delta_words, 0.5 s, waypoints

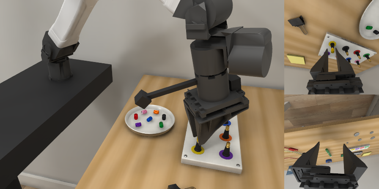R -196 317 3, 42 91 0, 41 -19 89, 75. L 113 335 406, 24 97 5, -24 1 97, 24. Camera 392, 0 50 86, 100 1 0

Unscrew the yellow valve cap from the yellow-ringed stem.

L left 1 up 1 away 2 cw 61
